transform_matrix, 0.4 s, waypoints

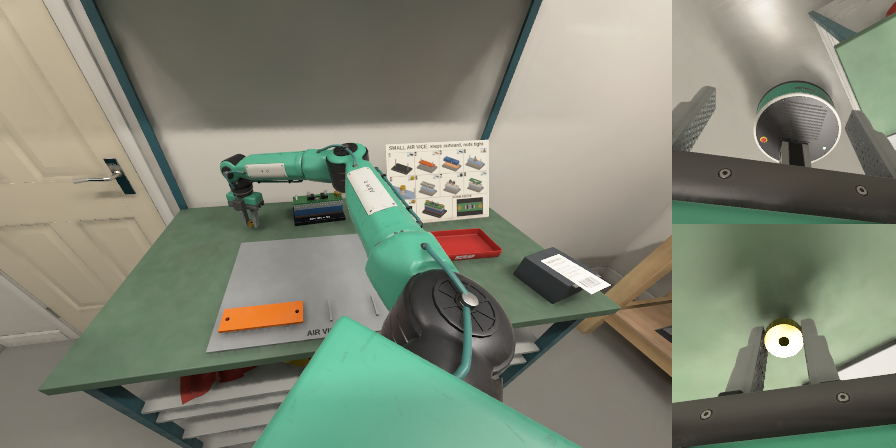R 711 -476 34, -1 0 -100, -96 -27 1, 29. L 671 209 326, 0 0 -100, 0 -100 0, 110. Base. Head -58 36. Camera 103 -76 509, 43 -69 -59, -85 -53 0
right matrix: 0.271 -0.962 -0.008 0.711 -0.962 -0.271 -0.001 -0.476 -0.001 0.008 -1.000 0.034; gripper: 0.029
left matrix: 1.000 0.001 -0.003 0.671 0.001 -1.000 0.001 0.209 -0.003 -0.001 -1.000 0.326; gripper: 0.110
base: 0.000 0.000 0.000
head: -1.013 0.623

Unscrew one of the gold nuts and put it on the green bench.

right matrix: 0.272 -0.962 -0.008 0.711 -0.962 -0.272 -0.001 -0.476 -0.001 0.008 -1.000 0.012; gripper: 0.040
left matrix: 1.000 0.001 -0.002 0.670 0.001 -1.000 0.000 0.209 -0.002 0.000 -1.000 0.326
base: 0.000 0.000 0.001
